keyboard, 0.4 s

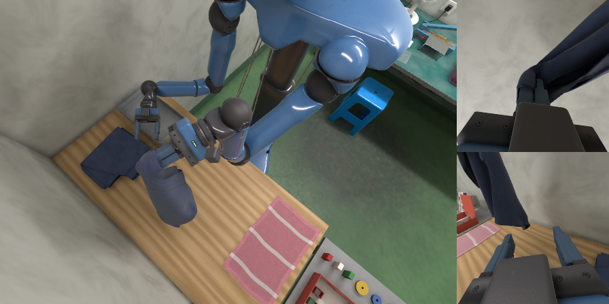R -277 871 396, 4 14 -99, -100 1 -4, 70. L -136 488 156, -84 21 -49, 48 70 -52, 7. Base. Camera 1178, 7 93 36, 100 -8 0

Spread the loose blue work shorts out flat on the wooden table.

L> a3 f5 s8 i3 q1 x1
